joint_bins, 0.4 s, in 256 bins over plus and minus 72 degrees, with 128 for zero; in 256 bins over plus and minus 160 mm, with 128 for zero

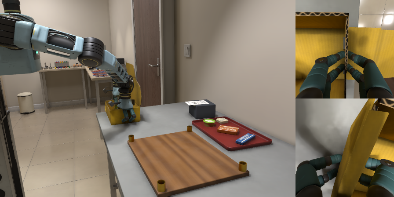R joints 76 4 -118 56 96 -62 -49, 491 -40 0, -7 -3 -100, -22 97 -2, 10, tips 19 -12 107, 19 14 106, -19 8 105, -19 -22 107. L joints 81 29 -117 73 93 -59 -49, 508 183 23, -4 0 -100, 6 100 0, 0, tips 19 8 130, 19 -5 130, -19 -5 131, -19 8 132. Torso joints 768. Base. Camera 236 -1130 401, 32 92 -24, 94 -34 -4

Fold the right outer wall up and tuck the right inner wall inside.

128 128 128 128 128 128 126 61 128 119 129 128 133 130 128 138 130 128 123 132 128 128 128 128 128 128 128 0 128 129 128 128 127 129 128 129 128 128 128 128 128 128 128 128
